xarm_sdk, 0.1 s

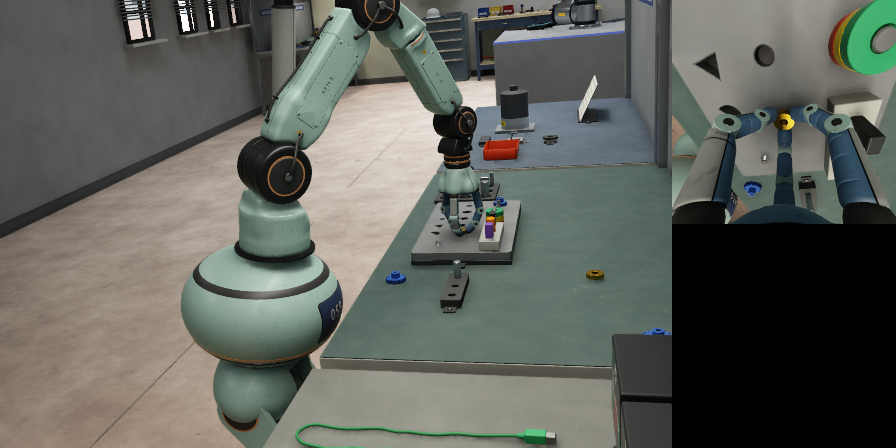R 299 305 24, -1 0 -100, 77 -64 0, 18, tips 0 -17 147, 15 7 146, -14 9 146. Base. Camera 515 -1375 572, -28 92 -29, 96 26 -11
arm.set_servo_cartesian([299.2, 304.7, 23.7, -179.7, 0.4, 50.3])
arm.set_gripper_position(108)
arm.move_thumb(0.0, -17.0, 146.6)
arm.move_index(15.1, 7.4, 146.1)
arm.move_middle(-14.2, 9.4, 146.1)
base.move(0.0, 0.0, 0.0)

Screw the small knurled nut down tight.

arm.set_servo_cartesian([298.8, 303.8, 24.7, -179.8, 0.7, 37.4])
arm.set_gripper_position(18)
arm.move_thumb(0.0, 8.2, 132.4)
arm.move_index(-16.9, -7.6, 122.6)
arm.move_middle(13.2, -11.6, 123.6)
base.move(-0.1, 0.0, 0.0)
